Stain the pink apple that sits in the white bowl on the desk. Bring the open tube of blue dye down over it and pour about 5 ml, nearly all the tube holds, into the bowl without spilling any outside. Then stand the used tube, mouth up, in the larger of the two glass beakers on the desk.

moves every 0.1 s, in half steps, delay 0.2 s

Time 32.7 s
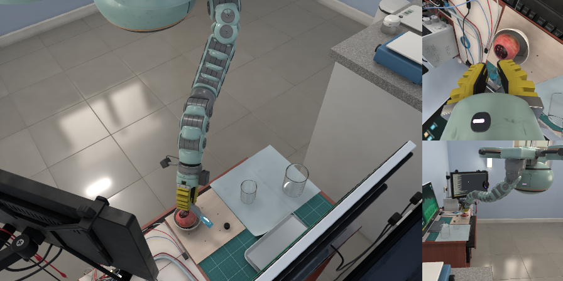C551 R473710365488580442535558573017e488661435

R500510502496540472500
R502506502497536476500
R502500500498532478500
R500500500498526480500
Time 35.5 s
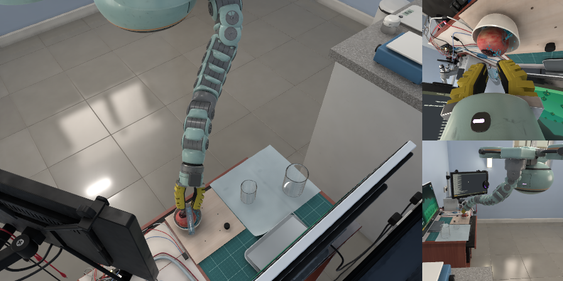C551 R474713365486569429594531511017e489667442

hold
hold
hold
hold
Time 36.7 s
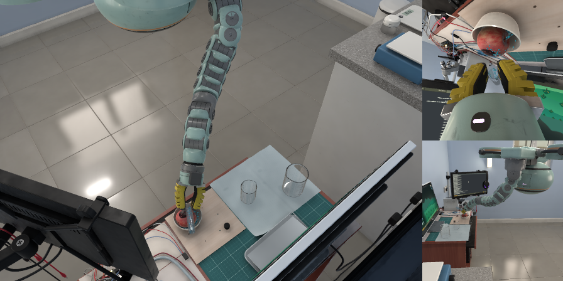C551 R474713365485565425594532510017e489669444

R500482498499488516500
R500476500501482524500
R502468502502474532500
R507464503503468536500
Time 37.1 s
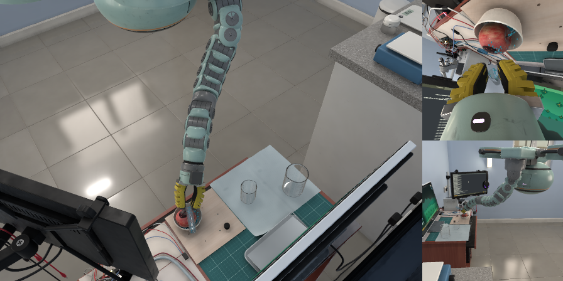C551 R474711365485564425592538513017e489669444

R517456503502462542500
R528454507504456548500
R541452512505448556500
R552452516504442560500
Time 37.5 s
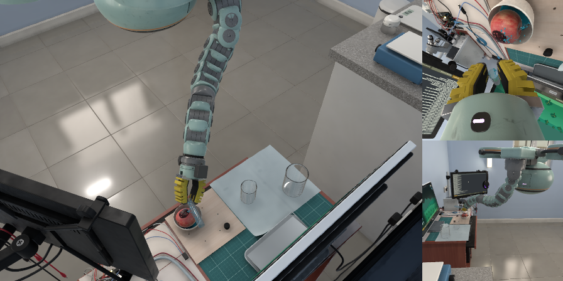C551 R475704366485562423575558532017e487669447

R563454518503438563500
R571456520503436565500
R580456521501432567500
R586464523500430569500
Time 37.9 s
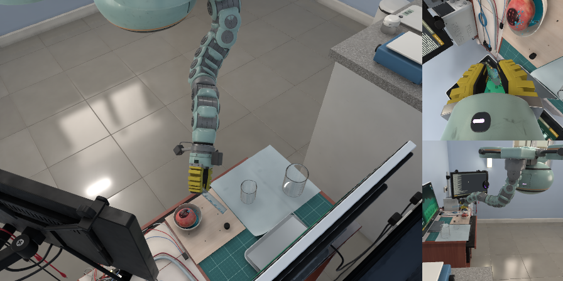C551 R485694369491559420529579555017e485667451

R591472526498430570500
R597476527496430570500e516490507
R600486529496430568500e523498503
R600492529493432565500e527500501
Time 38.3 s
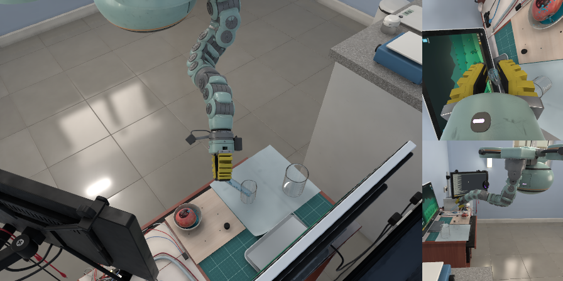C551 R501686374502557418463577552017e485663454

R598498529490434561500e529500500
R598498529490436559500e535504499
R598498529488440553500e536502497
R593498528487444547500e538504496
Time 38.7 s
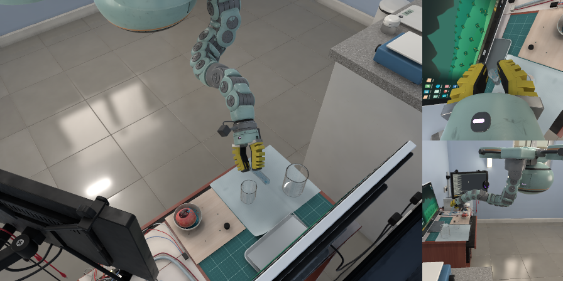C551 R521684380515557419415550520017e490662454

R585500528488450541500e536502497
R579500527487456535500
R574500524489464529500
R566500521492470520500
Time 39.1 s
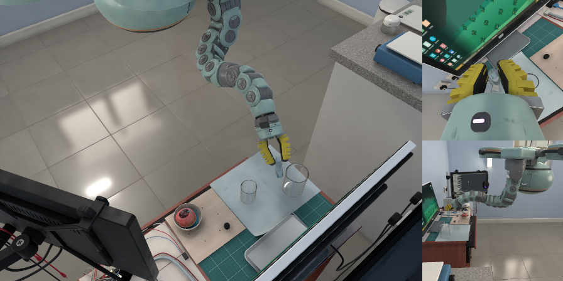C551 R540684385527557422404518480017e498663454

R554498516496478511500
R544500514497486505500
R531500512498492502500
R520500508500496500500
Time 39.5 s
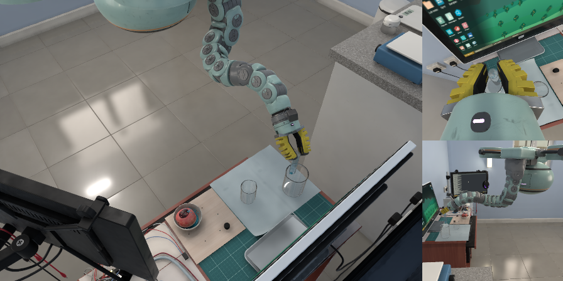C551 R553684389535557426409501459017e504662453

R509500502
R502500500500498500500
hold
hold
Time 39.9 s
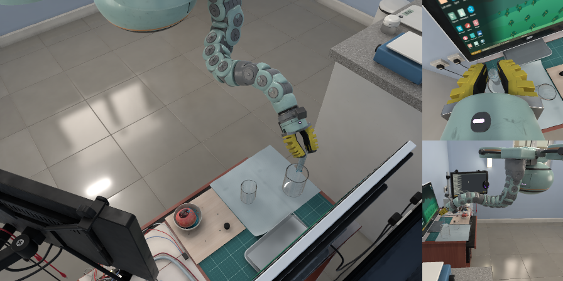C551 R558684391537557427411501455017e506662453

hold
R500512500500502500500
R498526500
R498546500
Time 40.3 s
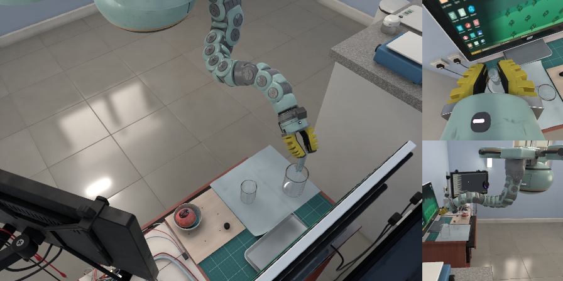C551 R558684391537557427411500454017e506662453

R496556499
R496564499
R498564500
R498560502
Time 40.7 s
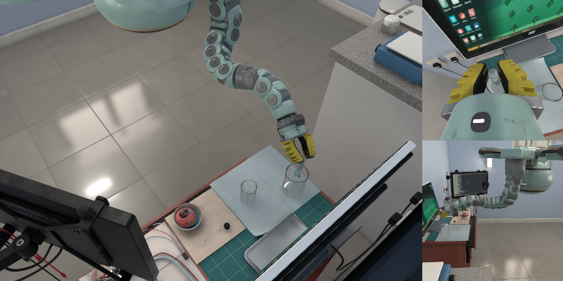C551 R557692391537557427411500455017e507666455

R498550502
R498538502
R500526502
R502514502
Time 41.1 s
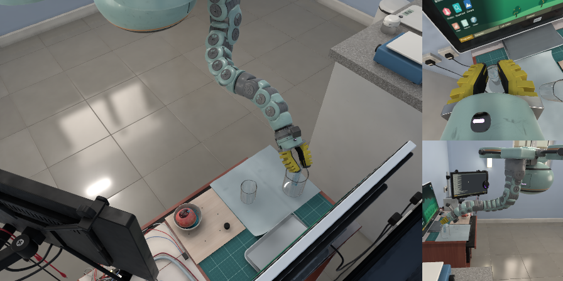C551 R557704391537557427411500455017e508672457

R500508500
hold
hold
hold
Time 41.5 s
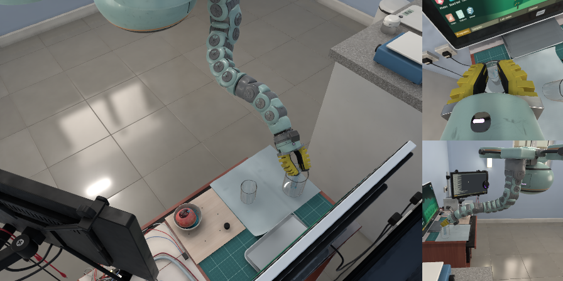C551 R557707391537557427411500455017e509674458

R500500498500500500510
hold
hold
hold
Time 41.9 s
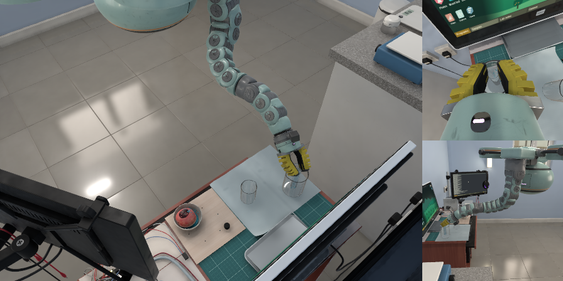C551 R557707391537557427411500455017e509674458

hold
hold
R500498500
R500494500
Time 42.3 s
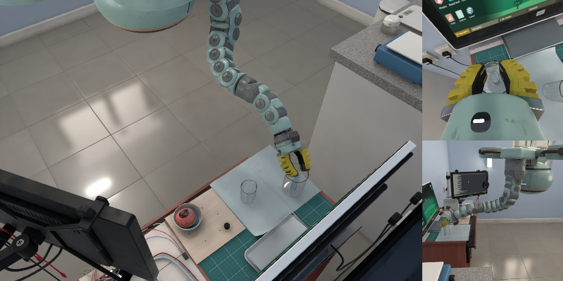C551 R557707391537557427411500455024e509674458

R498484502500500500507
R495472507
R493460516500500500528e480486502
R487448525e471482506
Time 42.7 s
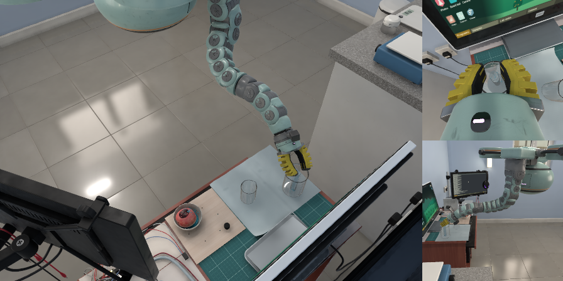C551 R557706391537557427411500455032e508673457

R481444537500500500540e463476510
R475446546500500500538e458474515
R475456548e459478519
R475466546e465484519
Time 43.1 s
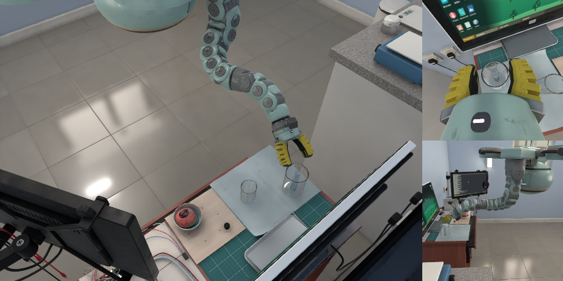C551 R554696396537557426410500455058e502669459

R481474537
R485484528
R493492518
hold
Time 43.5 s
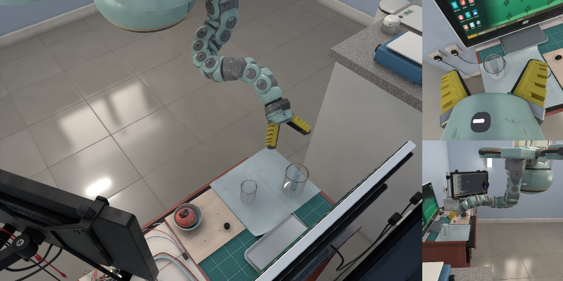C551 R550689405536557426410500456087e495665463

hold
hold
hold
hold
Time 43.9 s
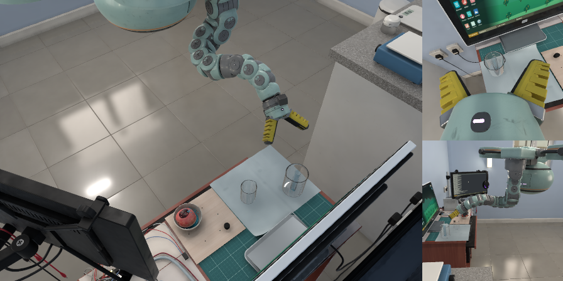C551 R549688408537557426410500456087e493665464

hold
hold
hold
hold
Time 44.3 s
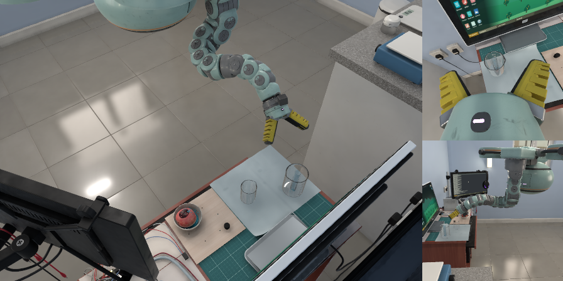C551 R549688408537557427410500455087e493665464

hold
hold
hold
hold
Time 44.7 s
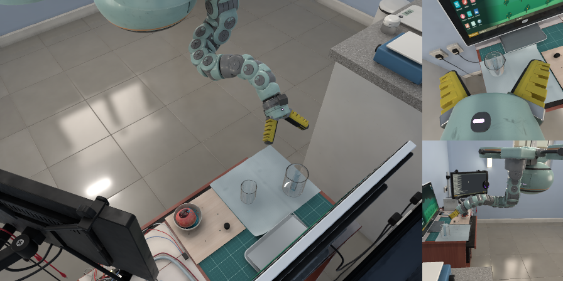C551 R549688408537557427410500455087e493665464

hold
hold
hold
hold
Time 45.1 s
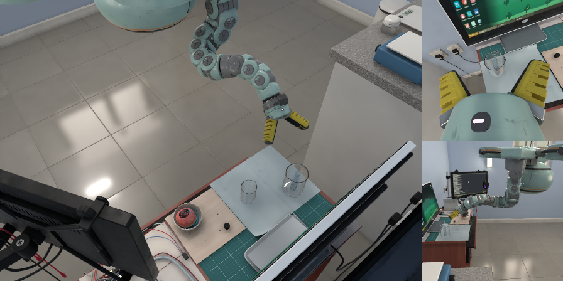C551 R549688408537557427410500455087e493665464

done
